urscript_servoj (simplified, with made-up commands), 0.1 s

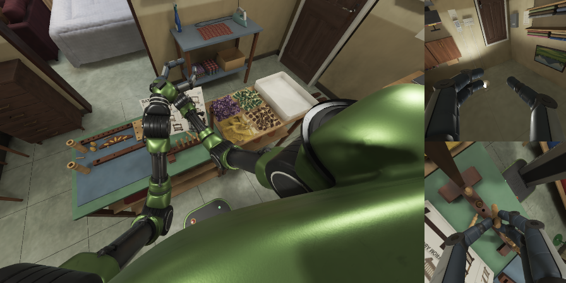R joints -11 28 74 -22 -92 -143, 597 -152 181, -37 1 -93, -79 53 32, 4, tips 0 -12 144, 12 13 147, -12 6 146. L joints -32 13 124 -14 -27 -83, 553 -153 631, 38 -90 23, 86 43 27, 39, tips 0 29 145, 12 -28 146, -12 -27 146. Torso joints 754. Base. Head -26 61. Camera 94 -29 942, 43 -21 -88, -43 -90 0
right: servoj([-0.1926, 0.4843, 1.2859, -0.3819, -1.5994, -2.5031])
right: rq_move(247)
right: set_thumb([0.000, -0.012, 0.144])
right: set_index([0.012, 0.013, 0.147])
right: set_middle([-0.012, 0.006, 0.146])
left: servoj([-0.5638, 0.2243, 2.1603, -0.2402, -0.4643, -1.4568])
left: rq_move(175)
left: set_thumb([0.000, 0.029, 0.145])
left: set_index([0.012, -0.028, 0.146])
left: set_middle([-0.012, -0.027, 0.146])
set_torso([0.754])
set_base([0.000, 0.000, 0.0000])
set_head([-0.4489, 1.0668])

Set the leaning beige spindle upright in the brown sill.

right: servoj([-0.1906, 0.2851, 1.5366, -0.3417, -1.3309, -2.5680])
right: rq_move(255)
right: set_thumb([0.000, -0.001, 0.140])
right: set_index([0.012, 0.002, 0.142])
right: set_middle([-0.012, 0.001, 0.144])
left: servoj([-0.5636, 0.2248, 2.1589, -0.2416, -0.4641, -1.4556])
set_head([-0.4472, 1.0668])
